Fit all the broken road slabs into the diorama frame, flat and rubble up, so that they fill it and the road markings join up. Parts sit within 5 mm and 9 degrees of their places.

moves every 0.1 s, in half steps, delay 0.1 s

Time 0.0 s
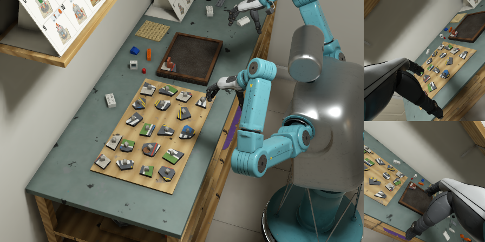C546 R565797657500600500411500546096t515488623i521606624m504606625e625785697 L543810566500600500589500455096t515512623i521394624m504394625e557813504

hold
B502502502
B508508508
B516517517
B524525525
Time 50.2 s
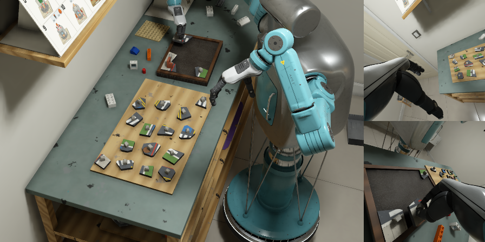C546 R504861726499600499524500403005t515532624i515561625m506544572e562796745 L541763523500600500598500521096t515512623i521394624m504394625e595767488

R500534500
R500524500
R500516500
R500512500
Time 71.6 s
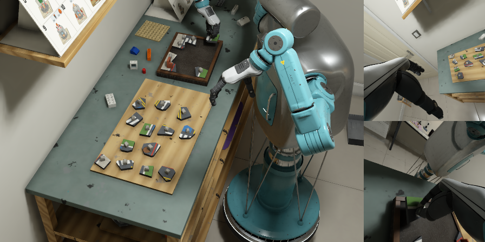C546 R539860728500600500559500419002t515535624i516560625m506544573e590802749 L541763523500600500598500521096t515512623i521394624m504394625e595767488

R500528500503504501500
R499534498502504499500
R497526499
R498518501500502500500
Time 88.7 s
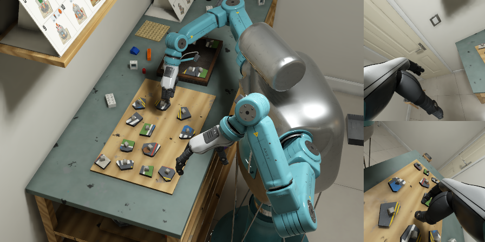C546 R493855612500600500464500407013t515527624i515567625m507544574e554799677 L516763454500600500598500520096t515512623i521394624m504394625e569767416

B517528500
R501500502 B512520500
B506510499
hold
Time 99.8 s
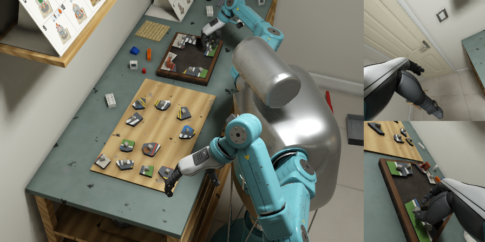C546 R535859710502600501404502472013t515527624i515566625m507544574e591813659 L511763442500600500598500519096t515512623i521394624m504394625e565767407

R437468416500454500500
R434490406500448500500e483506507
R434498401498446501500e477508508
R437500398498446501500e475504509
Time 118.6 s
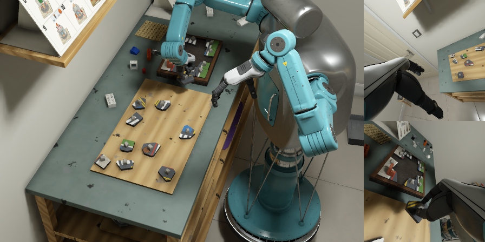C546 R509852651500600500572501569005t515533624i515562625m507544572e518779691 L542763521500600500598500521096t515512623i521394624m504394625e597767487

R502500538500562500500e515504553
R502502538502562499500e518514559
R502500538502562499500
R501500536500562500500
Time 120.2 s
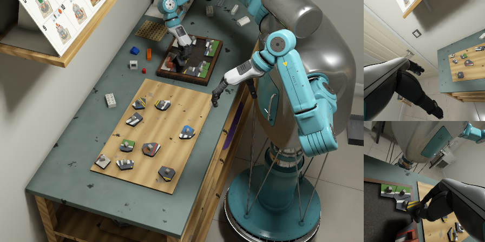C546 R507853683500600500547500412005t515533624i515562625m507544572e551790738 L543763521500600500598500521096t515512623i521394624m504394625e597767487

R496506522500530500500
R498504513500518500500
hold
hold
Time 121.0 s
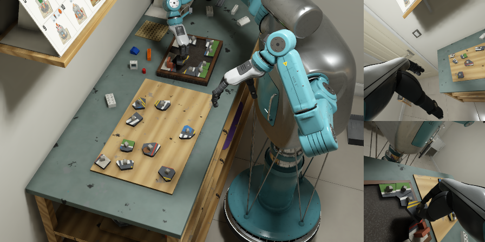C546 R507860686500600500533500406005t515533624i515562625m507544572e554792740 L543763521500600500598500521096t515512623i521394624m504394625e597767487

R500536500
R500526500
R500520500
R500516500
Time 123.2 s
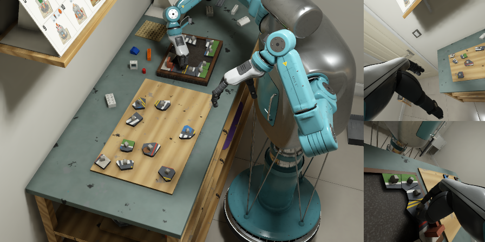C546 R506869685499600500533500406012t515528625i516566625m507544574e552794738 L543763521500600500598500521096t515512623i521394624m504394625e597767487

R500484500
R500480500
R501480502
R499484503
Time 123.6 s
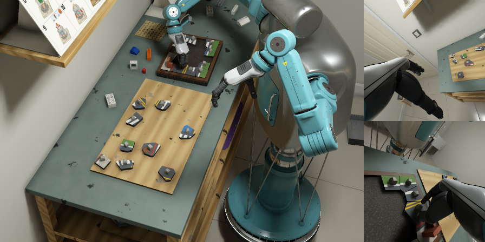C546 R506865685499600500533500406013t515527625i516566625m507544574e553793739 L543763521500600500598500521096t515512623i521394624m504394625e597767487

R498492501
hold
hold
R502494499 L502494499
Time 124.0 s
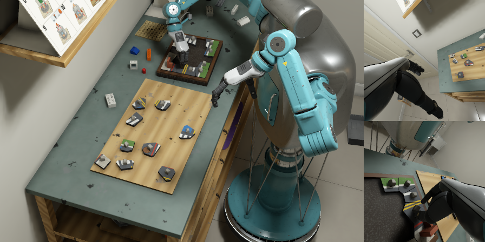C546 R506864686499600500533500406013t515527625i516566625m507544574e553793739 L543763521500600500598500521096t515512623i521394624m504394625e597767487

R502480499e508502502 L503480501e501484502
R500462500e511494503 L504464503e504466503
R501454502e512482501 L504452503e505456504
R500452500e509478500 L502450499e501456506
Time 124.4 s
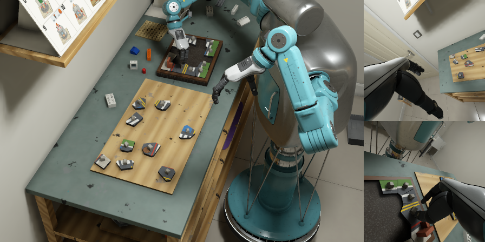C546 R506858686499600500533500406013t515527625i516566625m507544574e555791740 L543757522500600500598500521096t515512623i521394624m504394625e597760488

R499456498e508480498 L496456497e498460505
R499466498e505482497 L496468500e504464503
R500484500e503494496 L497484499e504478500
Re501508497
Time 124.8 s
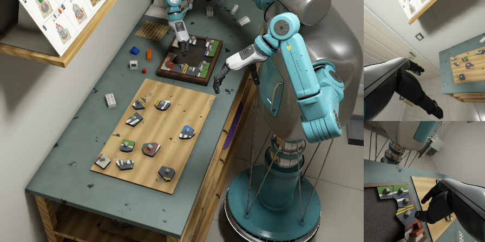C546 R506850686499600500533501406013t515527625i516566625m507544574e556788739 L543749522501600500598499521096t515512623i521394624m504394625e598753488

L497502499
hold
hold
hold
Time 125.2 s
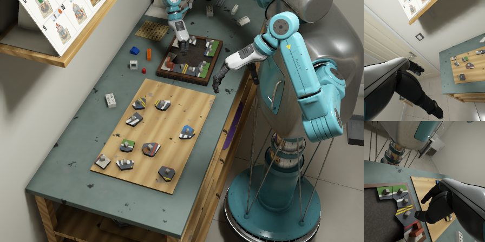C546 R506850685499600500533501406013t515527625i516566625m507544574e556789739 L542749521501600500598499521096t515512623i521394624m504394625e598753488

L500498500 B503504502
B510514508
B518525515
B526535521
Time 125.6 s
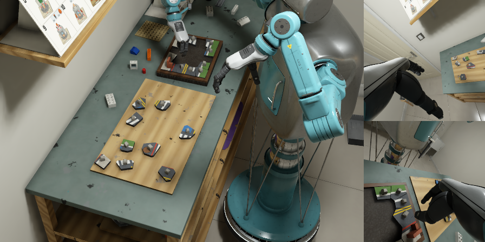C546 R503850680499600500535500406013t515527625i516566625m507544574e551789731 L543748517500600500597500523096t515512623i521394624m504394625e598753481

B531542525
B533546527
B533546527
B532544525
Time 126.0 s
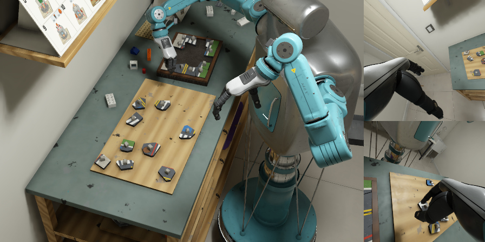C546 R489850648499600500542500409013t515527625i516566625m507544574e532789702 L541749488500600500595500531096t515512623i521394624m504394625e600753457

B528538522
B521529518
B513518511
B505507504
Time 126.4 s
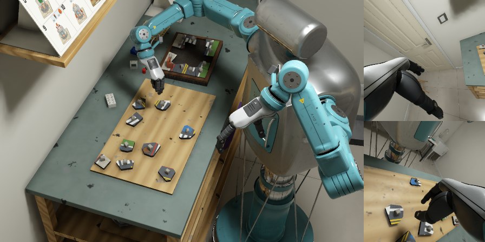C546 R480850621499600501548501412013t515527625i516566625m507544574e521789681 L542749464500600501593499537096t515512623i521394624m504394625e602753441

hold
hold
hold
hold
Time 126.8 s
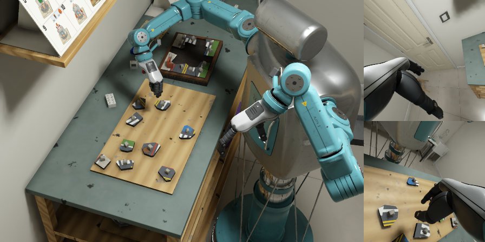C546 R480850621499600500548501412013t515527625i516566625m507544574e521789681 L542749465500600500593500537096t515512623i521394624m504394625e602753441

hold
hold
hold
hold
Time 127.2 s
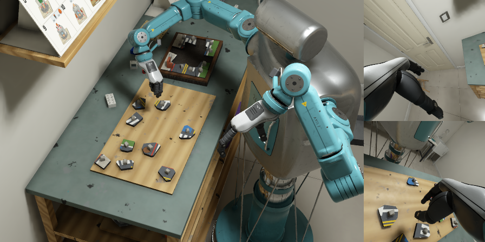C546 R480850621499600500548501412013t515527625i516566625m507544574e521789681 L542749465500600500593500537096t515512623i521394624m504394625e602753441

R500502496500490500500
R498502492500478500500
R495504487500462500500
R493506483500448500500
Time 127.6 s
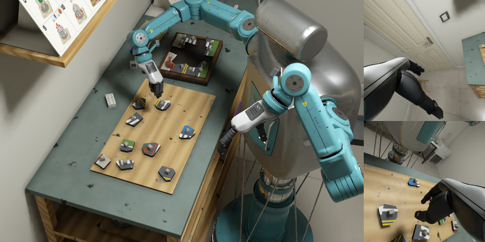C546 R480850619499600500558500418013t515527625i516566625m507544574e517791678 L542749464500600500593500537096t515512623i521394624m504394625e602753441

R492506481500442500500
R491508482500438500500
R489508483500438500500
R486508482503438501500
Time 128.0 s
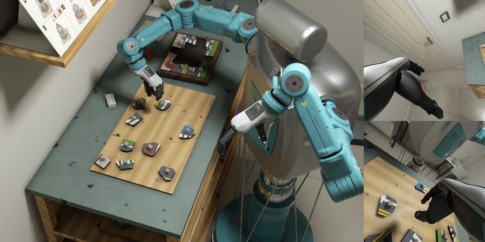C546 R478852616499600499587500451013t515527625i516566625m507544574e508795666 L542749464500600500593500537096t515512623i521394624m504394625e602753441

R484506483503438501500
R484506483501438502500
R483508484500438500500e471486445
R481508485500438500500e467468443
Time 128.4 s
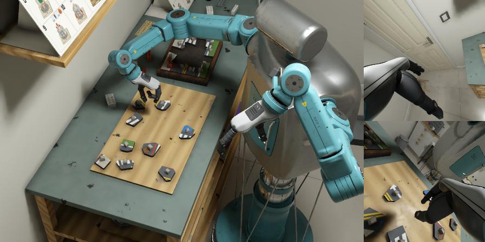C546 R474853612500600499600500501013t515527625i516566625m507544574e500795653 L542749464500600500593500537096t515512623i521394624m504394625e602753441

R478506484501438502500e470462443
R477506483501436502500e474464443
R474508482501436502500e478464441
R473508483500438500500e483464443
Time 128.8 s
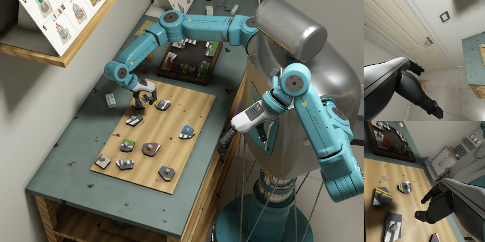C546 R470855609500600499591500541013t515527625i516566625m507544574e495787641 L542749464500600500593500537096t515512623i521394624m504394625e602753441

R472506481500438500500e490482451
R471506479501438502500
R471508479501438502500
R470508477500438500500
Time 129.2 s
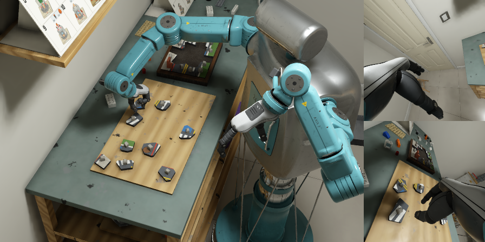C546 R463856605500600500563500578013t515527625i516566625m507544574e493785631 L542749464500600500593500537096t515512623i521394624m504394625e602753441

R468508474500438500500
R467508472501438502500
R468506469501436502500
R467506468498436501500
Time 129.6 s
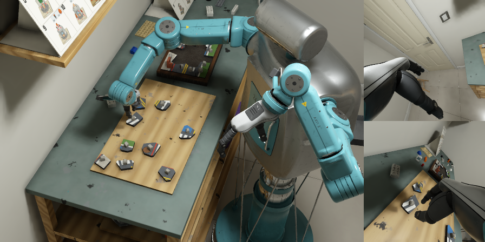C546 R456858599500600500521500598013t515527625i516566625m507544574e492784625 L542749464500600500593500537096t515512623i521394624m504394625e602753441

R467506468498438501500
R468508465500438500500
R469508462500438500500
R469508460498438501500
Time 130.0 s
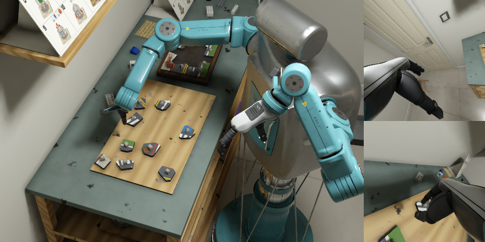C546 R449859592501600500474500597013t515527625i516566625m507544574e492783622 L542749464500600500593500537096t515512623i521394624m504394625e602753441

R469506460499438503500
R471504459499438503500
R472502456500438500500
R474500455500438500500
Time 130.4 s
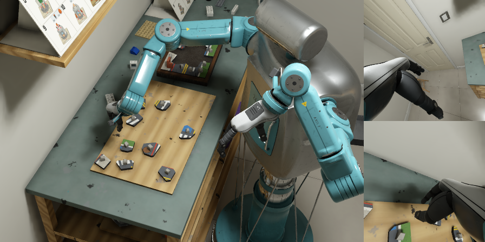C546 R443861583500600500433500575013t515527625i516566625m507544574e492782622 L542749464500600500593500537096t515512623i521394624m504394625e602753441

R475500452498438501500
R477500453498438501500
R479500452498438501500
R481502451498438501500
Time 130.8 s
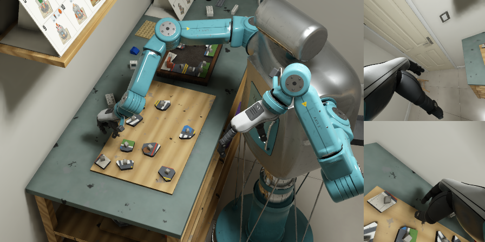C546 R438861573500600501407500536013t515527625i516566625m507544574e492781622 L542749464500600500593500537096t515512623i521394624m504394625e602753441

R483504450498438501500
R485506451499438498500
R490510456500444500500
R491512462498452501500
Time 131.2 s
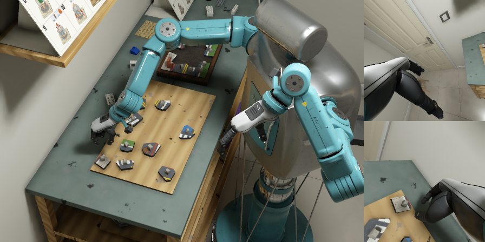C546 R434861562500600501400500491013t515527625i516566625m507544574e492783621 L542749464500600500593500537096t515512623i521394624m504394625e602753441

R494516472498464501500
R496516480497476499500
R499510489497488499500
hold
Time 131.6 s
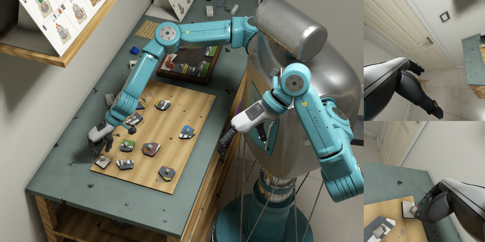C546 R433865556500600500405500467013t515527625i516566625m507544574e492785620 L542749464500600500593500537096t515512623i521394624m504394625e602753441

R500500500500500500500
hold
hold
R501516502
R502530504t500501500i499499500
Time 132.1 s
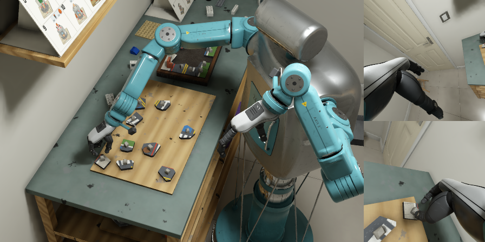C546 R433865556500600500406500467013t515527625i516566625m507544574e493786619 L542749464500600500593500537096t515512623i521394624m504394625e602753441

R501532502
R500526500t500502500i500498500
R500520500t500503500m500500499
R500512500t500503500i500498500m499500500
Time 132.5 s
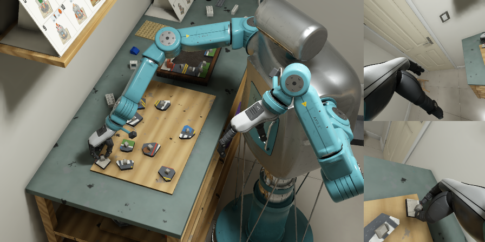C546 R433871557500600500406500467011t515528625i515565625m507544574e493790618 L542749464500600500593500537096t515512623i521394624m504394625e602753441

Rt500505500i500496500
R500502500t500505500i500495500m500500501
Rt500505500i501495500
Rt500501500i500499500
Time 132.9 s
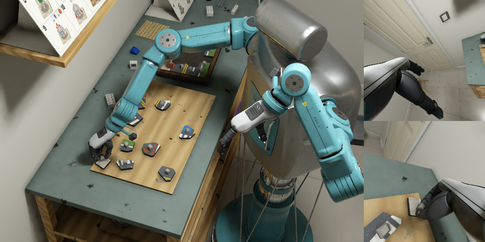C546 R433872556500600500406500467004t515533625i516561626m506544574e493790618 L542749464500600500593500537096t515512623i521394624m504394625e602753441

Rt500501499i500499499m500500499
R500498500m500500498
R500480500e497480504
R497454504
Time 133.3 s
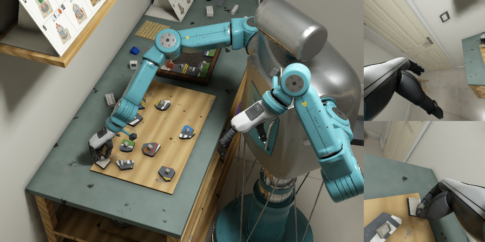C546 R433869556500600500406500467005t515533624i515561625m506544573e493789618 L542749464500600500593500537096t515512623i521394624m504394625e602753441

R492426518500506500500m500499499
R486412537500514500500t500502500
R476426569500528500500
R470450597502538499500
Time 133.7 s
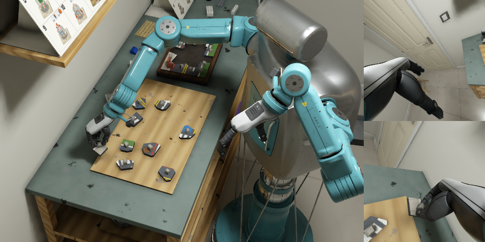C546 R430855565499600500402499478004t515533624i515561625m507543572e492779626 L542749464500600500593500537096t515512623i521394624m504394625e602753441

R468476614502544499500
R472492617500546500500
R478500620500546500500
R483500622500546500500e510492549
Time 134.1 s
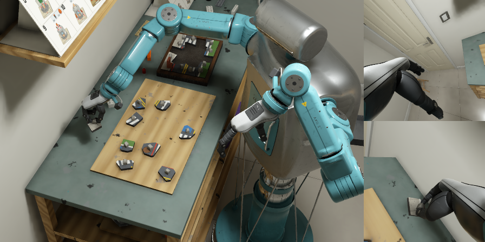C546 R424852590500600500401500511004t515533625i515562625m507543572e494776639 L542749464500600500593500537096t515512623i521394624m504394625e602753441

R491500623500548500500
R497500622500548500500
R506502622502548499500
R510500621502548499500
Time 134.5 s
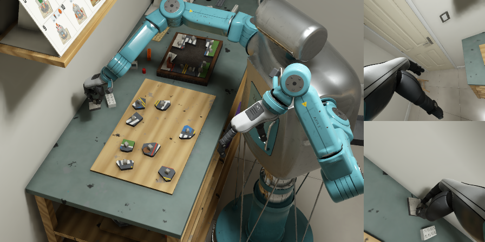C546 R424852620500600500413500549004t515533625i515562625m507543572e497775650 L542749464500600500593500537096t515512623i521394624m504394625e602753441

R518500619500548500500
R524500618500548500500e527508556
R531500617502548499500e528512553
R536500615502548499500
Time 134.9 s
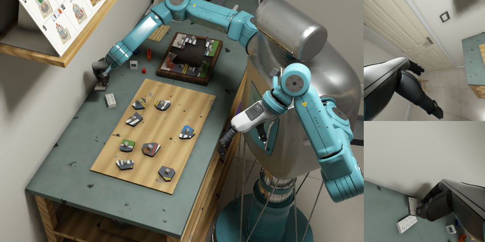C546 R429852642500600500433500574004t515533625i515562625m507543572e503777662 L542749464500600500593500537096t515512623i521394624m504394625e602753441

R543502611500550500500
R548500608500550500500
R555500607502550499500
R560500604501550497500
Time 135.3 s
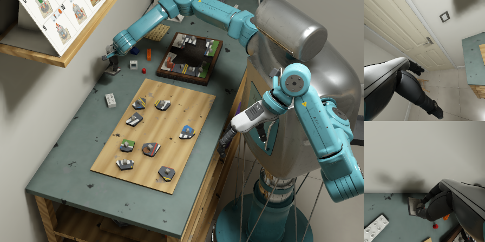C546 R441852669500600500469500595004t515533625i515562625m507543572e511778672 L542749464500600500593500537096t515512623i521394624m504394625e602753441

R565500597499552498500
R569500592500552500500
R575500589502552499500
R579500585502554499500
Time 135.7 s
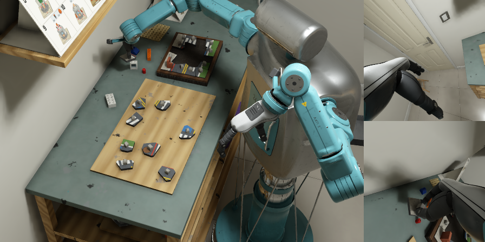C546 R454852686499600500503500600004t515533625i515562625m507543572e520780681 L542749464500600500593500537096t515512623i521394624m504394625e602753441

R584500578502554499500
R588500571500554500500
R589500566499554498500
R591500560499554498500
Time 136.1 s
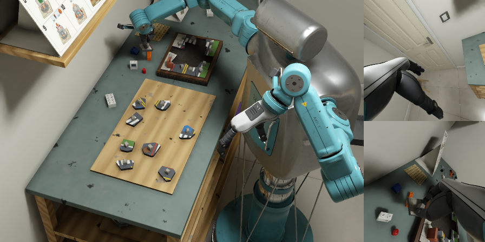C546 R476852703499600500547501588004t515533625i515562625m507543572e531782689 L542749464500600500593500537096t515512623i521394624m504394625e602753441

R593502555502556499500
R593504548502556499500e556516520
R586516538499550498500e546514519
R573530527499544498500e533508512
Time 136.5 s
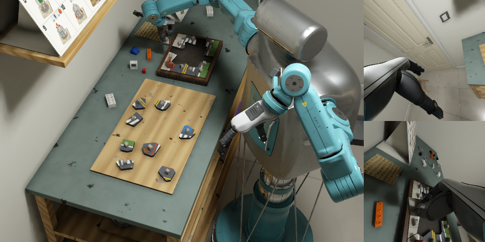C546 R493853712499600500574501567004t515533625i515562625m507543572e543784694 L542749464500600500593500537096t515512623i521394624m504394625e602753441

R549536519501530497500e516500505
R524536510500514500500e498498501
R508522502500504500500
hold
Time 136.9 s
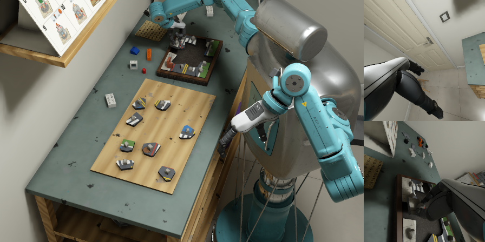C546 R500860715500600500583500555004t515533625i515562625m507543572e545784695 L542749464500600500593500537096t515512623i521394624m504394625e602753441

hold
hold
R497518499499502503500
R498536496499506503500
R499534498
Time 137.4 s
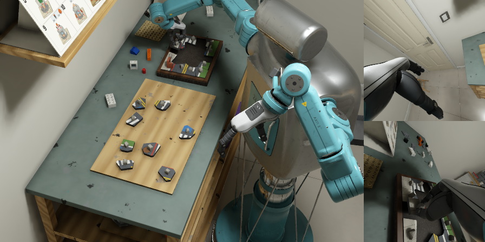C546 R500864714499600500584501554004t515533625i515562625m507543572e543784694 L542749464500600500593500537096t515512623i521394624m504394625e602753441

R500522500
R500514500
R500512500
R498512501
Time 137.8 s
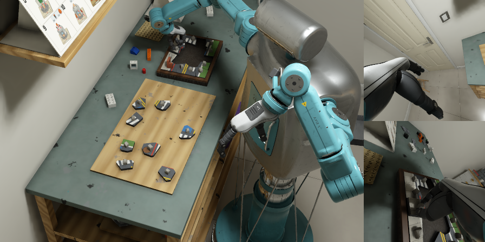C546 R500867714499600500585501553004t515533625i515562625m507543572e541784693 L542749464500600500593500537096t515512623i521394624m504394625e602753441

R496510502498502501500
R496506502
R498506501
hold
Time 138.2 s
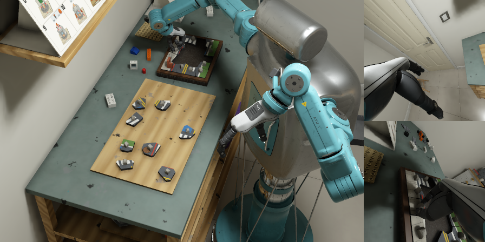C546 R499869715498600499585502552004t515533625i515562625m507543572e539784693 L542749464500600500593500537096t515512623i521394624m504394625e602753441

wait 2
Rt500501500
Rt500499500i500499500
Ri500501500
Rt500498500i500502500
Rt500497500i500503500
Ri500503500
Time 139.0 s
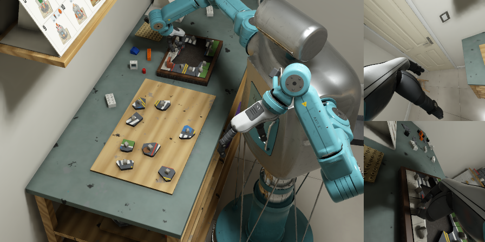C546 R499869715498600499585502553007t515531625i515563625m507543572e539784693 L542749464500600500593500537096t515512623i521394624m504394625e602753441

Rt500497500
Ri500501500m500500501
R502488499t500497500i499502500m500500502
R502468499
R492448486500494500500
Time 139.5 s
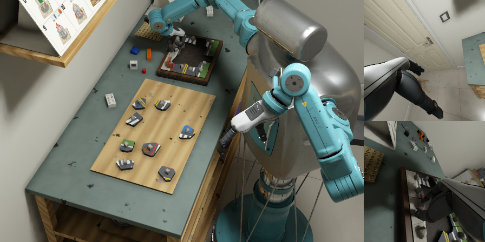C546 R499866714498600499585502553012t515528625i515566625m507543574e541784693 L542749464500600500593500537096t515512623i521394624m504394625e602753441

R476436459500482500500
R463444431502470499500
R451468408502460499500
R446488395500454500500
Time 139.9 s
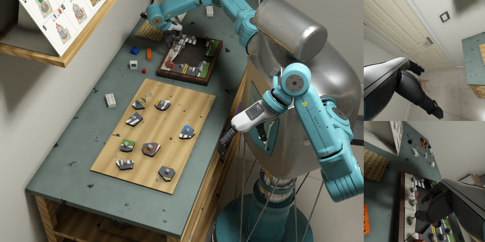C546 R494856704498600500576501566013t515527625i515567625m507543574e541783693 L542749464500600500593500537096t515512623i521394624m504394625e602753441

R446498390500452500500
R450500389500452500500
R452500388499454498500
R453500389499454498500
